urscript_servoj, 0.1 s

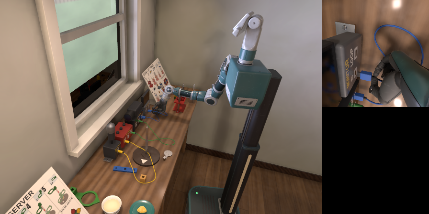R joints 8 24 13 75 -130 71 -72, 546 -328 47, 67 66 -34, -17 -31 -94, 0, tips 18 36 106, 19 52 109, 7 44 68, -10 41 60, -22 40 55. Torso joints 843. Base. Camera 409 1136 1006, 4 -85 -52, -99 -8 6
servoj([0.1316, 0.4136, 0.2320, 1.3037, -2.2706, 1.2342, -1.2589])
rq_move(255)
set_thumb([0.018, 0.036, 0.106])
set_index([0.019, 0.052, 0.109])
set_middle([0.007, 0.044, 0.068])
set_ring([-0.010, 0.041, 0.060])
set_little([-0.022, 0.040, 0.055])
set_torso([0.843])
set_base([0.000, 0.000, 0.0000])

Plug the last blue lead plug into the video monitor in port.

servoj([0.1547, 0.4157, 0.2235, 1.2725, -2.2731, 1.2270, -1.2624])
rq_move(254)
set_thumb([0.018, 0.038, 0.105])
set_index([0.020, 0.049, 0.106])
set_middle([0.007, 0.044, 0.069])
set_little([-0.021, 0.040, 0.055])
